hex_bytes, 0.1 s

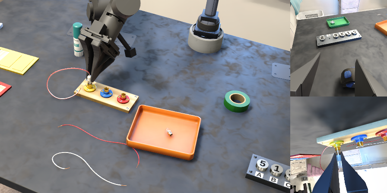R -89 663 824, -43 61 -66, 84 0 -55, 10. L 470 600 686, -57 42 -71, -71 19 68, 75. Camera 705, 4 66 75, 100 -6 0

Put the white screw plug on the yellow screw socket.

8017FE7FD7FF80F807EC2800800800800800800000
